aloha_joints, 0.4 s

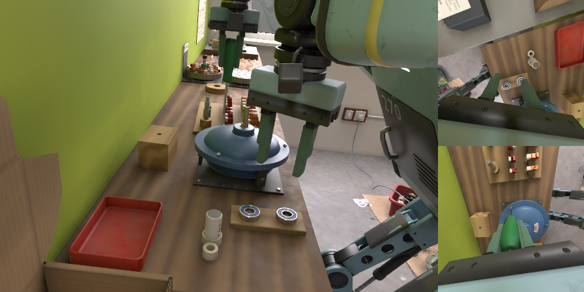R joints 155 28 -112 99 -60 82 143, 491 -125 240, 0 1 -100, -99 -16 0, 27. L joints 150 61 -109 127 -74 88 123, 401 268 183, 1 0 -100, 87 -50 1, 45. Torso joints 374. Base. Camera 484 689 387, 1 -91 -42, -99 -5 9
[2.625, 1.069, -1.901, 2.220, -1.290, 1.529, 2.149, 0.41, 2.701, 0.496, -1.957, 1.725, -1.044, 1.435, 2.501, 0.24, 0.374, 0.000, 0.000, 0.000]

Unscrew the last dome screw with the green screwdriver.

[2.626, 1.070, -1.901, 2.222, -1.290, 1.530, 2.150, 0.41, 2.659, 0.499, -1.977, 1.764, -1.092, 1.389, 2.500, 0.00, 0.374, 0.000, 0.000, 0.000]
